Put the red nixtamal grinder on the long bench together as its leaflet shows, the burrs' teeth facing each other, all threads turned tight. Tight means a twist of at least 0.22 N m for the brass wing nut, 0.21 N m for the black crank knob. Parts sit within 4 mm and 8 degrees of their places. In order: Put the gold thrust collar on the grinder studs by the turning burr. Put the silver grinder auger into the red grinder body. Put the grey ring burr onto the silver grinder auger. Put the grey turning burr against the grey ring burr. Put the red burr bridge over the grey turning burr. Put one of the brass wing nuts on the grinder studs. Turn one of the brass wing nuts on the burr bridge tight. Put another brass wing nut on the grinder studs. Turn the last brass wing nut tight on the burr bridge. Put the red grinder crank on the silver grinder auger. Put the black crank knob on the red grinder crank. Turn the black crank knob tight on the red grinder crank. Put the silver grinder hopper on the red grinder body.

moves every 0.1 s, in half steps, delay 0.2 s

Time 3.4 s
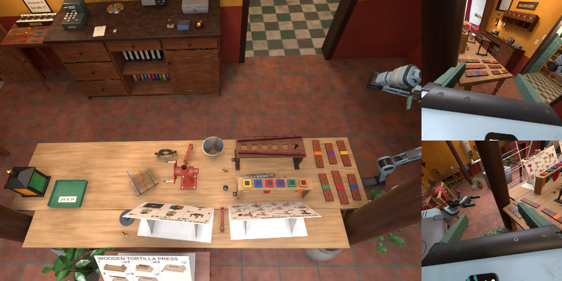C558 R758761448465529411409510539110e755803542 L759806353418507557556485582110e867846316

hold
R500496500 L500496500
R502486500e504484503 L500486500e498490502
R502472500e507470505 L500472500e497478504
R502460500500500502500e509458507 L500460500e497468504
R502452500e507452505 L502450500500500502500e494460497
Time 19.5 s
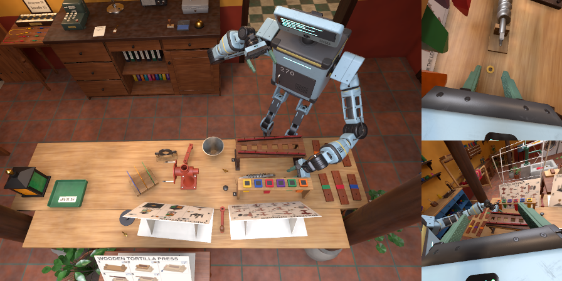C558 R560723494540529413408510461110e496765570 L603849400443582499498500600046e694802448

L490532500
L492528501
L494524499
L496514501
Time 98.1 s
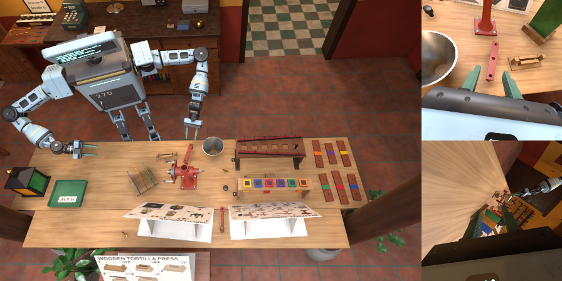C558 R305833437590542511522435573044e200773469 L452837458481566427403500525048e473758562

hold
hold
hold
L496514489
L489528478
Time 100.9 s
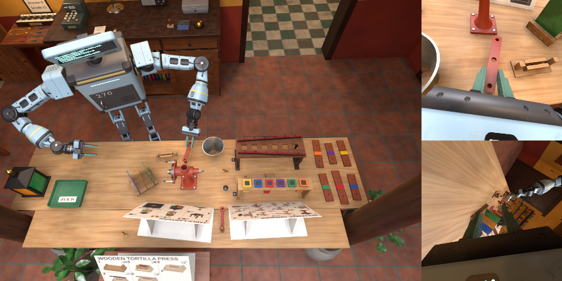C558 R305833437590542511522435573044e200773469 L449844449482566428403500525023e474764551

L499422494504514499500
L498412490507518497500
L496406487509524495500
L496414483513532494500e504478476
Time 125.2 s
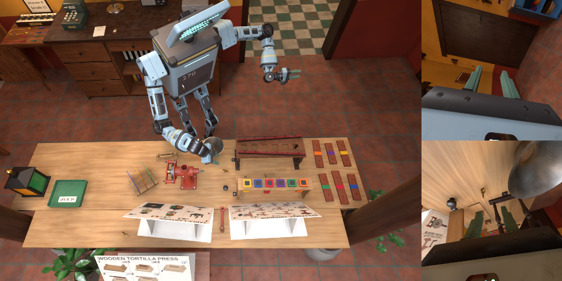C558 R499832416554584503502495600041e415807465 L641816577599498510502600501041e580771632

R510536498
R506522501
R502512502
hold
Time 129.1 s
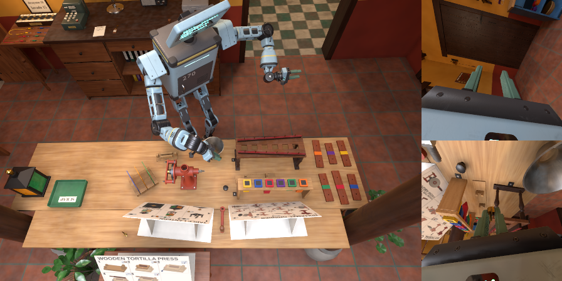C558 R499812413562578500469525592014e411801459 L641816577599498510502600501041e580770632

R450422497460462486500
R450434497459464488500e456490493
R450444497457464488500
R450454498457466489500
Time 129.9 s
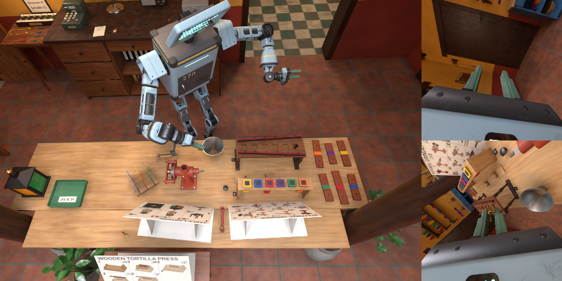C558 R477782412576565495440573534014e391795455 L641816577599498510502600501041e580770632

R450480497453470493500
R452484497450472495500e459506518
R452488497450472497500e463508521
R452492497450474498500
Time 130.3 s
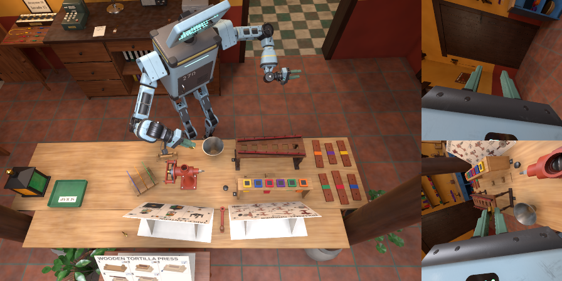C558 R466777411581558492442581492014e380794458 L641816577599498510502600501041e580770632

R452496497449476500500
R452500497447478500500
R452502497447478500500
R452506497447478502500
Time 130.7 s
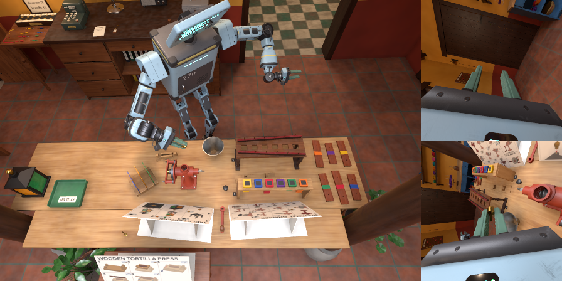C558 R456775410584553487448571452014e371796462 L641816577599498510502600501041e580770632

R454508495445480504500
R454512495447482504500e479524535
R454516497446482506500e484528536
R456522497446482506500
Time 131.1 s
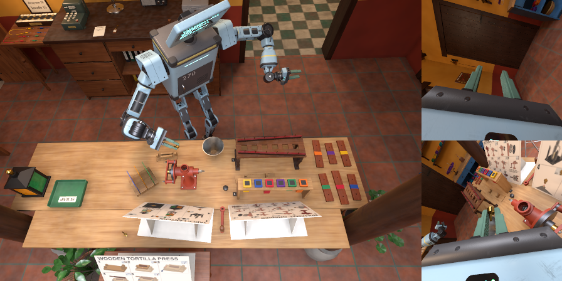C558 R446776410586547480457544421014e363799469 L641816577599498510502600501041e580770632

R456528495446482508500
R454532495446482510500
R454536497446482510500
R456542497446484510500
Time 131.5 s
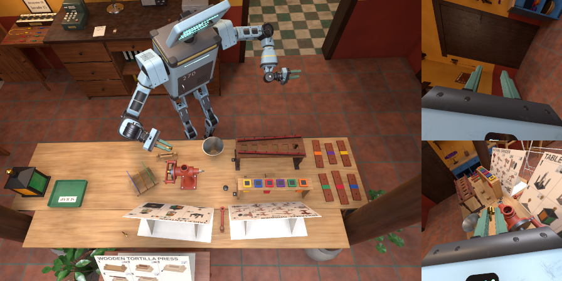C558 R436780409587542474468507406014e360805478 L641816577599498510502600501041e580770632

R456550495446486512500
R456556495447486514500
R456560495447486516500
R458564498447488516500
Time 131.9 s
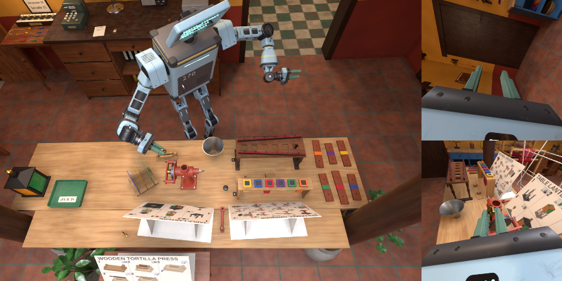C558 R426789408587537468480466408014e358811488 L641816577599498510502600501041e580770632

R460566498449488517500e513530546
R468566497457490514500
R478566497468492509500
R490566499481496505500
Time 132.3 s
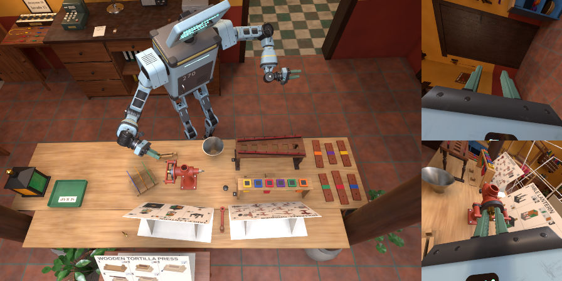C558 R416803408586534462494432427014e359817498 L641816577599498510502600501041e580770632

R500560500
R508544499498500502500
R514526500
R512512500
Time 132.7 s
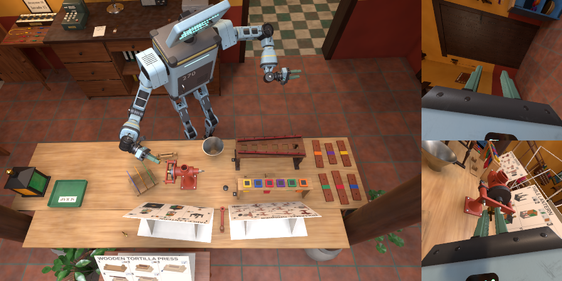C558 R414817408586531460500422438014e363821503 L641816577599498510502600501041e580770632

R506504501
hold
R500500500
hold
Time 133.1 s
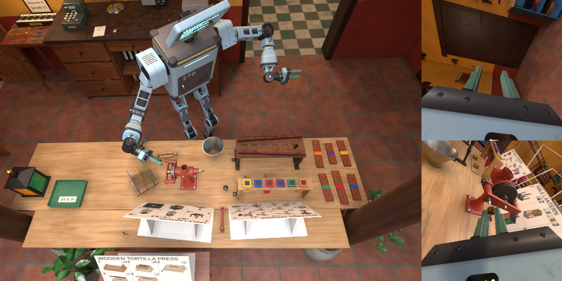C558 R416821408586532460501421438014e364822504 L641816577599498510502600501041e580770632

hold
R502500500502500500500
R506498503506500499500
R509498505508498499500
R512500504
R512500502
R512500500
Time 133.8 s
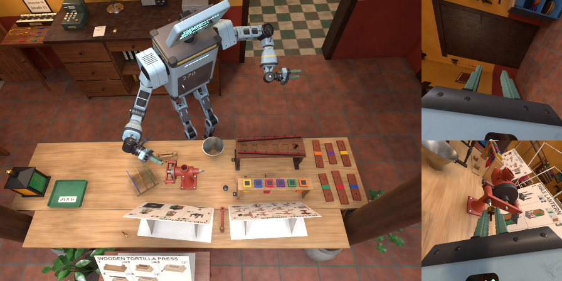C558 R417820408586533462500424435014e364822504 L641816577599498510502600501041e580770632

R510500500
R510500500
R512500500
R512500500
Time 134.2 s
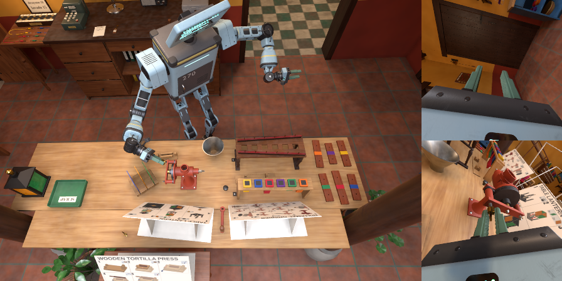C558 R419820408586533462501424435014e364822503 L641816577599498510502600501041e580770632

R512500500
R500500500
hold
hold
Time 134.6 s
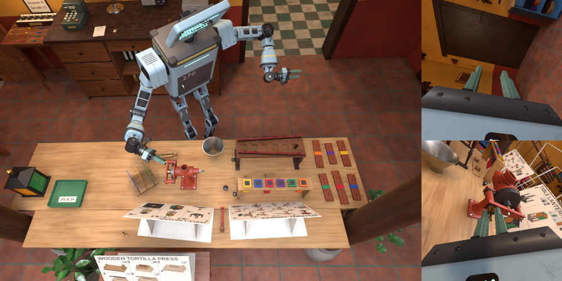C558 R421820408586533462501424435014e365822503 L641816577599498510502600501041e580770632

hold
hold
hold
R500500500516500500500
R502500502532500501500
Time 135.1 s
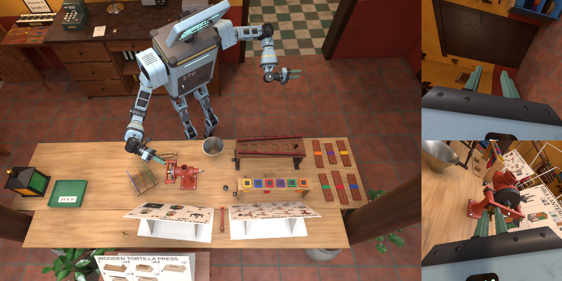C558 R421820408586533462501424435014e365822503 L641816577599498510502600501041e580770632

R502500502538500500500
R502500502538500500500
R502500502538500500500
R502500502538500500500
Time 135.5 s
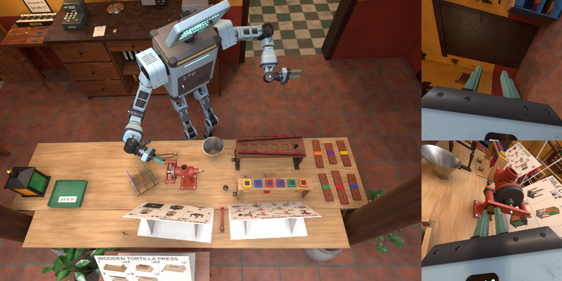C558 R421821409586540469501438422014e362819499 L641816577599498510502600501041e580770632

R502500502538500500500
R502500502538500500500e499482467
R502500502538500500500
R502500502536500499512
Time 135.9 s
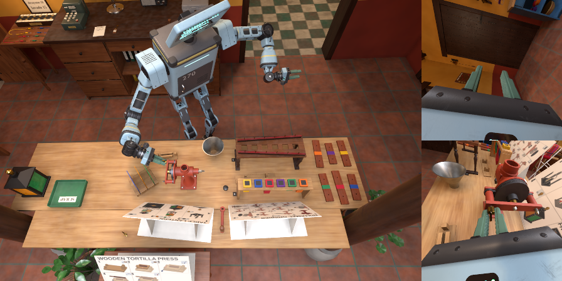C558 R421821409586547482501463407014e359814492 L641816577599498510502600501041e580770632

R502500500522500499500
hold
hold
R498498500
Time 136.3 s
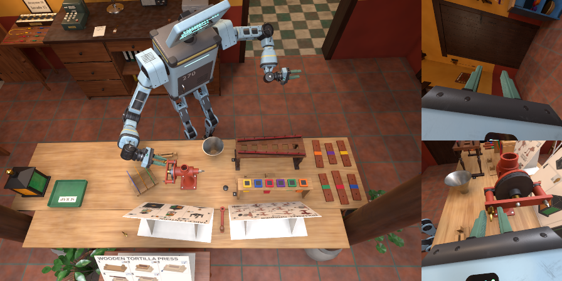C558 R421821409586550494501486401026e359811486 L641816577599498510502600501041e580770632

hold
hold
hold
R490494500
R476486500504500503492
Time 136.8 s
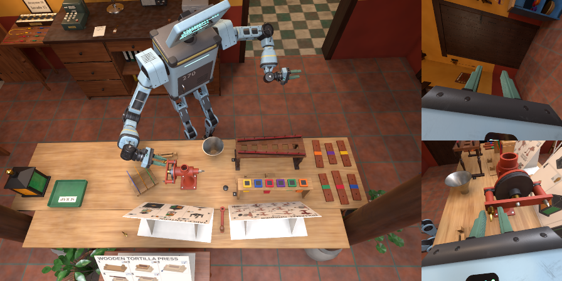C558 R421821409587550494501486401026e359811486 L641816577599498510502600501041e580770632

R465480501516500504500
R465480503531500507482
R478492515543500511500
R494506527547500511500e495480481
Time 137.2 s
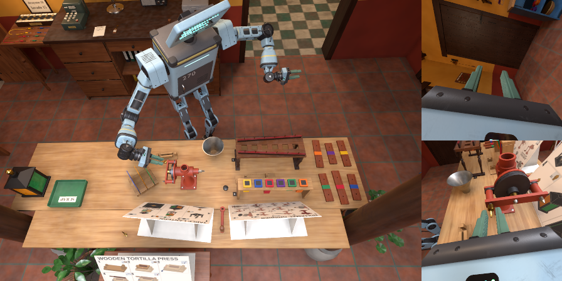C558 R417818409586551496501491400018e357808485 L641816577599498510502600501041e580770632

R505516531533500509500e500498498
R513514524
R519502511
R521486497
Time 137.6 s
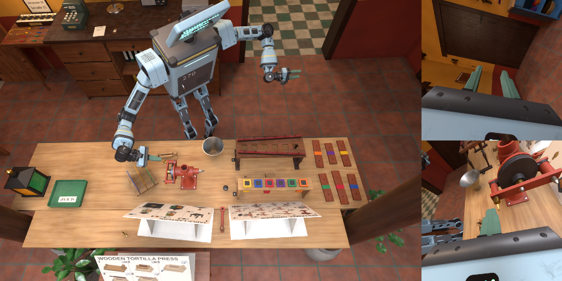C558 R414818414582556512500520402000e355804482 L641816577599498510502600501041e580770632

R517476480
R509476467
R502490458
R501506456
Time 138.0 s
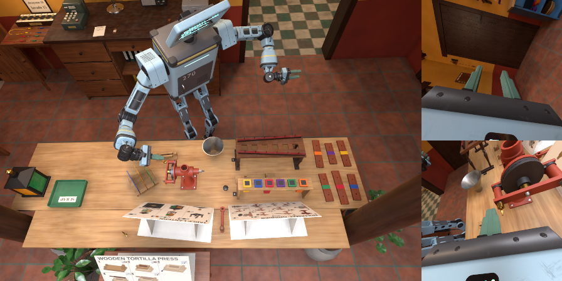C558 R418816414582556512500521402000e356804480 L641816577599498510502600501041e580770632

R500522460
R501534466
R500546488
R500548514
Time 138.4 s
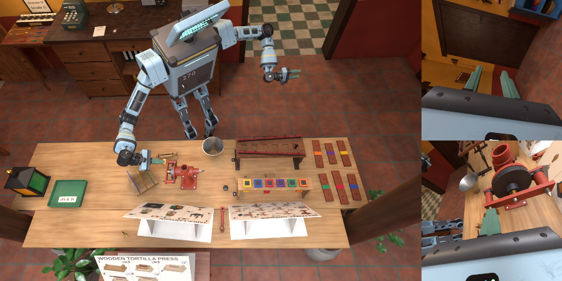C558 R419817406582556513501522402000e360801473 L641816578599498510502600501041e580770632

R501534535e491528535
R501514545
R501494545
R500480540
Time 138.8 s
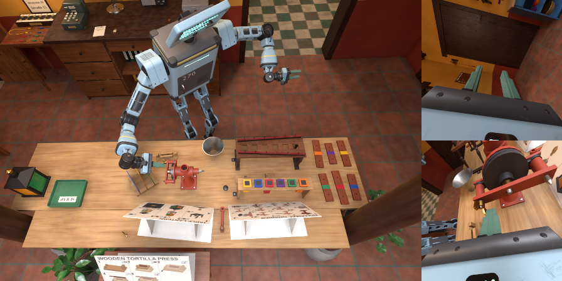C558 R419826407582556512500521402000e360804476 L641816577599498510502600501041e580771632

R502464527
R501454508
R502456486
R502460472
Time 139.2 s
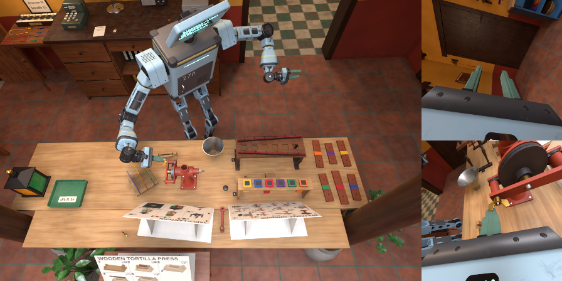C558 R419822415582556512500521402000e356806482 L641816577599498510502600501041e580770632

R502482460
R501502454
R500522458
R501532464
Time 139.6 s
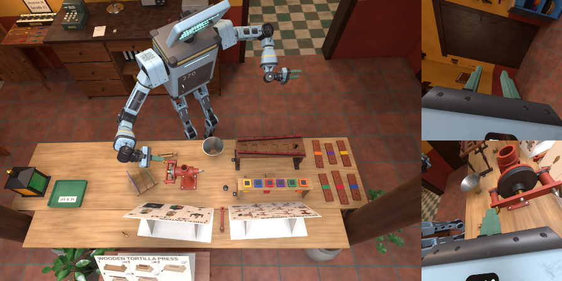C558 R419815410582556513501521402000e357801476 L642816577599498510502600501041e580770632

R502546488
R500546512e505524519
R499538530
R500522542
